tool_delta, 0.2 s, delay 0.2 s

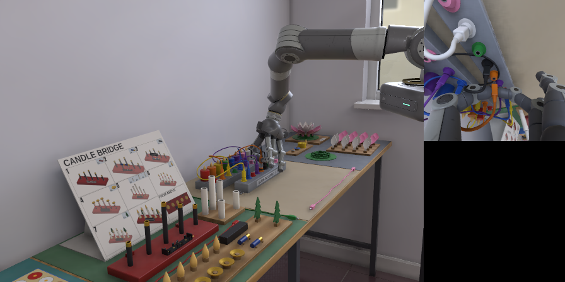R 178 493 1677, -32 92 -24, 52 -4 -85, 5, tips 0 -15 157, 30 94 176, 0 13 159, -30 106 172. Base. Camera 570, -1 23 97, 100 4 0

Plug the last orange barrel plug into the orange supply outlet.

R503499507499499500495t500519488i500500500m500470479r500501499 B500500500
